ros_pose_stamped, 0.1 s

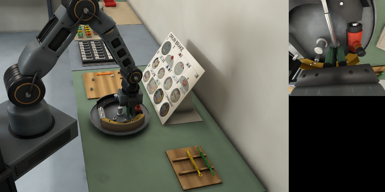R 408 -175 56, 0 0 -100, 78 -63 0, 9. Base. Camera -394 -749 807, 70 44 -56, 57 -82 7
pose: {position: {x: 0.4082, y: -0.1747, z: 0.0563}, orientation: {x: -0.903, y: -0.430, z: 0.000, w: 0.001}}
gripper: {position: 0.0087}
base: {forward: 0.0000, left: 0.0000, turn_left: 0.000}

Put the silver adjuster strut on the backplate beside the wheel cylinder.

pose: {position: {x: 0.4080, y: -0.1748, z: 0.0562}, orientation: {x: -0.903, y: -0.430, z: 0.000, w: 0.000}}
gripper: {position: 0.0237}
